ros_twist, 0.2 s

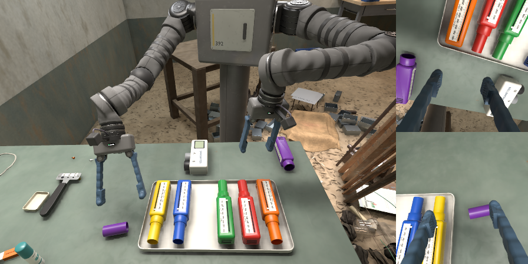R 802 -123 122, 55 32 -77, 46 -89 -3, 95. L 527 188 149, -1 -11 -99, 45 -89 10, 70. Camera 1073 225 609, -74 -31 -60, -35 94 -6

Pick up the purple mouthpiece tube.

right_twist: {linear: {x: 0.062, y: -0.065, z: -0.082}, angular: {x: 0.14, y: -0.41, z: 0.12}}
right_gripper: {position: 0.095}
left_twist: {linear: {x: -0.211, y: 0.156, z: -0.038}, angular: {x: 0.05, y: 0.26, z: -0.25}}
left_gripper: {position: 0.070}
